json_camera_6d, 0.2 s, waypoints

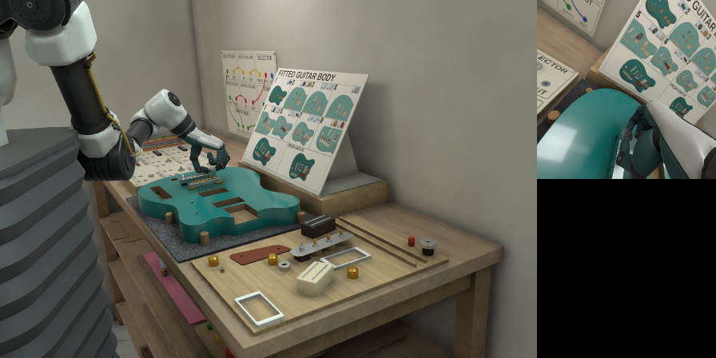R -153 -15 1312, 7 95 30, 95 -16 28, 8, tips 17 31 107, 18 63 108, 6 45 69, -10 42 62, -22 40 56. Base. Camera 1272, -7 -95 -30
{"arm": {"position": [-0.153, -0.015, 1.312], "rotation": [-0.316, -0.260, 0.913, 0.946, -0.160, 0.282], "gripper": 0.008, "thumb": [0.017, 0.031, 0.107], "index": [0.018, 0.063, 0.108], "middle": [0.006, 0.045, 0.069], "ring": [-0.010, 0.042, 0.062], "little": [-0.022, 0.040, 0.056]}, "base": [0.000, 0.000, 0.000]}

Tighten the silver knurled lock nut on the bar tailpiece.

{"arm": {"position": [-0.153, -0.015, 1.313], "rotation": [-0.315, -0.260, 0.913, 0.947, -0.159, 0.281], "gripper": 0.011, "thumb": [0.019, 0.029, 0.106], "index": [0.017, 0.066, 0.107], "middle": [0.006, 0.045, 0.068], "ring": [-0.010, 0.042, 0.062], "little": [-0.021, 0.040, 0.056]}, "base": [0.000, 0.000, 0.000]}
